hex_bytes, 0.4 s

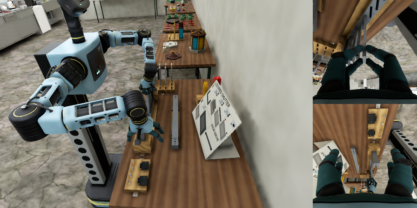R -86 552 545, 3 95 31, -100 0 9, 112, tips 19 -66 131, 19 66 131, -19 66 131, -19 -66 131. L -119 671 1075, -23 90 36, -84 1 -54, 2, tips 18 8 130, 19 -10 130, -19 -10 130, -19 8 130. Base. Camera 892, -4 59 81, 100 8 0

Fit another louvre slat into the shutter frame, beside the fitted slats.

80080080080080080000080080080080080080080080080080080080083C80E8138027DF7FFEEC8008A48368006FB8728006EC87980090586A800800800
